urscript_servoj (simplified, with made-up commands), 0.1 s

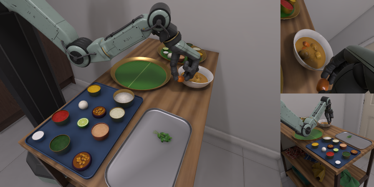R joints -28 38 87 7 -87 -25, 683 360 99, 13 -11 -99, 62 79 0, 25, tips 19 33 149, 31 78 150, 9 76 150, -13 51 69. Torso joints 612. Base. Camera 874 -172 456, -46 60 -65, 77 63 4
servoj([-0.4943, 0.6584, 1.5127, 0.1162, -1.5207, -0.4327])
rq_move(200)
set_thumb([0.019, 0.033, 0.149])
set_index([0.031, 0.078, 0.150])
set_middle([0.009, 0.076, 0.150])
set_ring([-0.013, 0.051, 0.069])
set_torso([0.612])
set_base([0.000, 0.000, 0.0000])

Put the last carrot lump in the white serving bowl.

servoj([-0.5999, 0.7124, 1.4045, -0.0471, -1.4507, -0.2259])
rq_move(233)
set_thumb([0.020, 0.041, 0.147])
set_index([0.030, 0.073, 0.149])
set_middle([0.008, 0.074, 0.149])
set_base([0.000, 0.000, 0.0005])
